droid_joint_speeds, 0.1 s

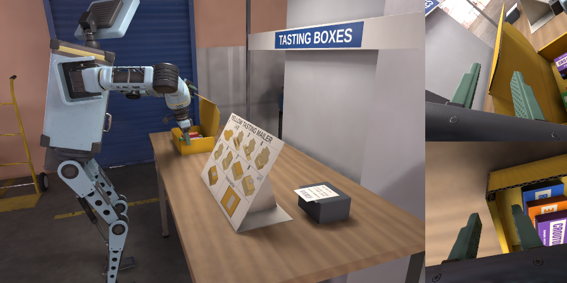R joints 109 31 -119 107 75 -62 82, 454 -141 873, 14 0 -99, 0 100 0, 40. L joints 65 45 -48 91 129 -44 51, 564 132 1078, 28 -95 -15, -49 -1 -87, 40. Torso joints 481. Base. Camera 178 -1508 1326, 27 91 -31, 95 -30 -4

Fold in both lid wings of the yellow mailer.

[0.28, 0.15, 0.12, 0.18, 0.29, -0.12, -0.21, 0.64, 0.34, 0.08, -0.05, -0.17, -0.34, -0.54, -0.54, 0.63, 0.000, 0.000, 0.000, 0.00]
